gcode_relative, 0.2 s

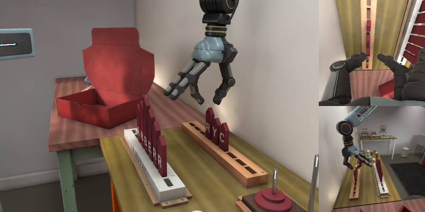R 600 512 163, -5 -8 -100, -63 -77 9, 30, tips 0 -28 176, 30 124 157, 0 26 178, -30 123 159. Base. Camera 933 -273 385, -52 80 -28, 84 54 -3

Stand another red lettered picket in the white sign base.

G91 G1 X-1.9 Y10.2 Z-23.3 A0.2 B0.1 C0.0 S30.4
M100 (base) -0.1 0.0 0.0
